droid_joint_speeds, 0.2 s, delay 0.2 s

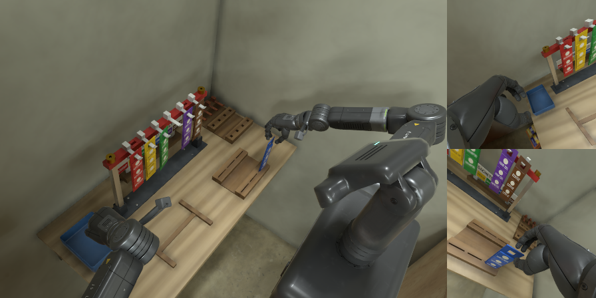R joints 81 103 -109 108 67 -20 20, 355 -519 195, 12 0 -99, 99 0 12, 18, tips 14 30 124, 24 64 126, 6 63 125, -10 41 66, -21 39 60. L joints 84 54 -86 127 44 -71 82, 458 146 323, 14 -17 -98, -99 -1 -14, 31, tips 15 -23 125, 24 -70 125, 6 -70 125, -10 -40 66, -22 -39 59. Torso joints 371. Base. Camera 70 386 1127, 32 -59 -74, -81 -58 11

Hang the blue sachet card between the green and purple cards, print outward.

[0.00, 0.00, 0.00, 0.00, 0.00, 0.00, 0.00, 0.92, 0.004, 0.028, 0.000, 0.000, -0.028, 0.000, 0.000, -0.020, 0.000, 0.000, 0.000, 0.000, 0.000, 0.000, 0.000, 0.00, 0.00, 0.00, 0.00, 0.00, 0.00, 0.00, 0.68, 0.000, 0.000, 0.000, 0.000, 0.000, 0.000, 0.000, 0.000, 0.000, 0.000, 0.000, 0.000, 0.000, 0.000, 0.000, 0.000, 0.000, 0.000, 0.00]
